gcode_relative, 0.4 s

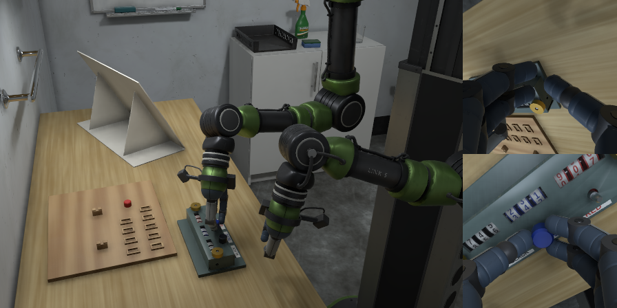R 418 -239 65, -4 -4 -100, -78 -62 6, 10, tips 0 -14 145, 12 13 146, -12 12 146. L 420 -60 114, -15 -39 -91, 75 55 -36, 6, tips 0 12 145, 12 -11 146, -12 -11 147. Base. Camera 963 460 710, -57 -67 -47, -77 64 1

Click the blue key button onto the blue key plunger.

T1 G91 G1 X0.0 Y0.0 Z0.0 A0.0 B0.0 C0.0 S17.1
T1 M100 (thumb) 0.0 -7.8 1.4
T1 M100 (index) 0.0 7.9 1.5
T1 M100 (middle) 0.0 7.0 1.3
T2 G91 G1 X0.0 Y0.0 Z0.0 A0.0 B0.0 C0.0 S5.9
